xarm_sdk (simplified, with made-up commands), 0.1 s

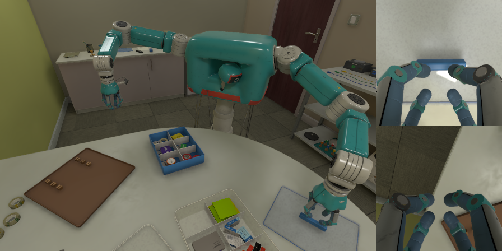R 436 -447 177, 0 0 -100, 91 41 0, 22, tips 0 -18 123, 17 0 123, 0 17 123, -17 0 123. L 534 484 69, -1 0 -100, -53 85 0, 34, tips 0 24 123, 24 0 123, 0 -24 123, -24 0 123. Base. Camera 1032 276 645, -74 -37 -56, -45 89 0
right.set_servo_cartesian([436.0, -446.6, 176.9, 180.0, -0.1, 114.1])
right.set_gripper_position(145)
right.move_thumb(0.0, -17.6, 122.9)
right.move_index(17.1, 0.0, 122.8)
right.move_middle(0.0, 17.3, 122.8)
right.move_ring(-17.4, 0.0, 123.3)
left.set_servo_cartesian([534.1, 484.1, 68.9, 180.0, -0.3, -148.0])
left.set_gripper_position(230)
left.move_thumb(0.0, 23.9, 123.3)
left.move_index(23.7, 0.0, 123.0)
left.move_middle(0.0, -23.7, 123.0)
left.move_ring(-23.7, 0.0, 123.0)
base.move(0.0, 0.0, 0.0)

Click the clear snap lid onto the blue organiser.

right.set_servo_cartesian([436.2, -446.6, 176.8, 180.0, -0.1, 114.1])
right.set_gripper_position(144)
right.move_thumb(0.0, -17.7, 122.9)
right.move_index(17.2, 0.0, 122.7)
right.move_middle(0.0, 17.4, 122.8)
right.move_ring(-17.5, 0.0, 123.3)
left.set_servo_cartesian([528.7, 487.0, 44.3, 180.0, -0.4, -147.3])
left.set_gripper_position(233)
left.move_thumb(0.0, 23.9, 122.7)
left.move_index(24.0, 0.0, 123.1)
left.move_middle(0.0, -24.0, 123.1)
left.move_ring(-24.0, 0.0, 123.1)
